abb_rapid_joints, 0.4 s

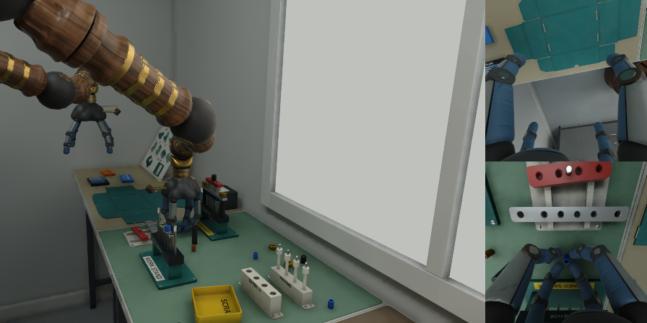R joints 17 60 -90 59 64 -75 35, 772 -54 23, 0 0 -100, 98 19 0, 26, tips 0 -23 178, 23 0 178, 0 23 179, -23 0 179. L joints -12 65 63 64 -55 -100 47, 823 448 240, 0 0 -100, 0 -100 0, 195, tips 0 110 179, 110 0 179, 0 -110 179, -110 0 179. Torso joints 536. Camera -233 -817 520, 87 46 -20, 47 -88 4
T_ROB_R: MoveAbsJ [16.8,60.5,-90.4,59.4,64.0,-74.8,35.1], vmax, fine, tool0;
T_ROB_R: g_MoveTo 26.4;
T_ROB_R: Set_thumb [0.0,-22.9,178.4];
T_ROB_R: Set_index [22.5,-0.4,178.4];
T_ROB_R: Set_middle [-0.2,23.1,179.1];
T_ROB_R: Set_ring [-23.1,0.1,178.9];
T_ROB_L: MoveAbsJ [-11.8,64.6,63.3,63.8,-54.9,-99.8,47.3], vmax, fine, tool0;
T_ROB_L: g_MoveTo 195.4;
T_ROB_L: Set_thumb [0.0,109.7,178.9];
T_ROB_L: Set_index [109.8,0.0,178.8];
T_ROB_L: Set_middle [0.0,-109.8,178.8];
T_ROB_L: Set_ring [-109.8,0.0,178.8];
Set_torso [536.3];

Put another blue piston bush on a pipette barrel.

T_ROB_R: MoveAbsJ [16.8,60.5,-90.4,59.5,63.9,-74.8,35.2], vmax, fine, tool0;
T_ROB_R: g_MoveTo 17.5;
T_ROB_R: Set_thumb [0.0,-18.9,179.4];
T_ROB_R: Set_index [18.5,-0.3,179.5];
T_ROB_R: Set_middle [-0.2,17.1,179.1];
T_ROB_R: Set_ring [-18.1,0.1,178.8];
